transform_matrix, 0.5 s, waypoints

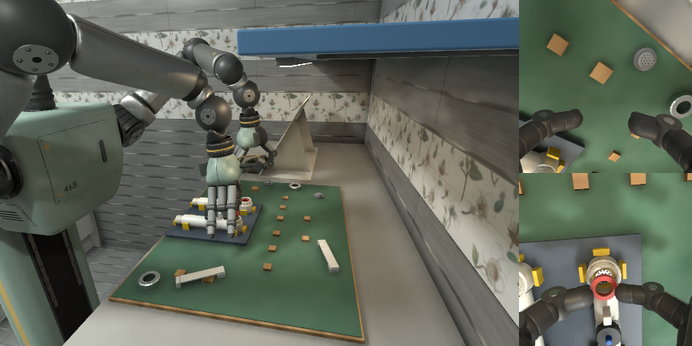R 503 11 67, 15 -5 -99, 0 -100 5, 17, tips 0 -19 129, 23 90 139, 0 15 131, -23 87 141. L 505 252 83, 8 6 -99, 85 52 10, 37, tips 0 28 129, 23 -102 129, 0 -26 131, -23 -99 132. Base. Camera 684 -533 397, -20 91 -37, 98 20 -2
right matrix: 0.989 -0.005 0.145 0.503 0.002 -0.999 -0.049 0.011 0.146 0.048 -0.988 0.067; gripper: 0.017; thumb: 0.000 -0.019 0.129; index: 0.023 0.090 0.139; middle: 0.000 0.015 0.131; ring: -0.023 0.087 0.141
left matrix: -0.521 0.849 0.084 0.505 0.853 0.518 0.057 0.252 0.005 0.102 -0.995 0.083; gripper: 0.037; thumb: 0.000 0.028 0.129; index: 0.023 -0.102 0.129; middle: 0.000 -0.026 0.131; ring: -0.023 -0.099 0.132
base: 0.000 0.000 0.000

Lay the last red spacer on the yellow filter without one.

right matrix: 0.991 -0.015 0.136 0.503 -0.010 -0.999 -0.035 0.011 0.137 0.034 -0.990 0.067; gripper: 0.002; thumb: 0.000 -0.016 0.127; index: 0.023 0.091 0.139; middle: 0.000 0.011 0.128; ring: -0.023 0.091 0.138
left matrix: -0.983 0.183 0.013 0.531 0.183 0.983 0.016 0.307 -0.010 0.018 -1.000 0.061; thumb: 0.000 0.029 0.129; index: 0.023 -0.103 0.129; middle: 0.000 -0.027 0.131; ring: -0.023 -0.102 0.130
base: 0.000 0.001 0.000
